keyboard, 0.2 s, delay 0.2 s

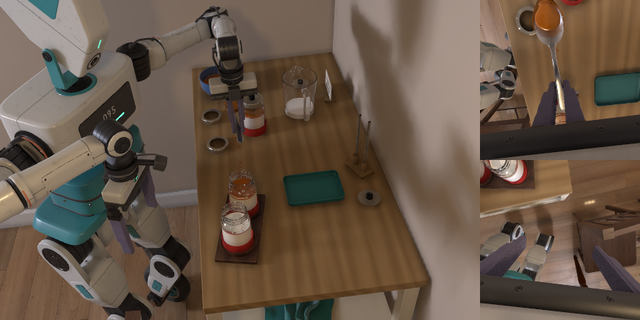R -299 901 788, 0 100 0, -25 0 -97, 128. L -83 977 1211, 2 100 -5, 99 -1 13, 13. Base. Camera 1163, -5 67 74, 100 8 0

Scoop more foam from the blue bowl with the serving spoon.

L> d1 s49 x13
